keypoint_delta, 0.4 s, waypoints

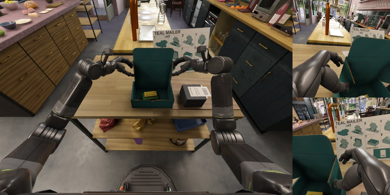R 153 368 505, -71 69 14, 10 -10 99, 55, tips 15 12 124, 24 81 125, 6 81 125, -10 40 66, -21 39 60. L -81 369 503, 74 65 17, 12 12 -99, 55, tips 15 -11 124, 24 -81 125, 6 -81 126, -9 -40 66, -21 -39 59. Base. Head 0 49. Camera 1400, 0 77 64, 100 0 0

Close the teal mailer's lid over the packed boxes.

R501512535509479429470499438t500499500i500500500m500500500r500500500l501500499 L505507540483487424523509434t501501501i500500500m500500500r500500500l500500500 B500500500 E501500
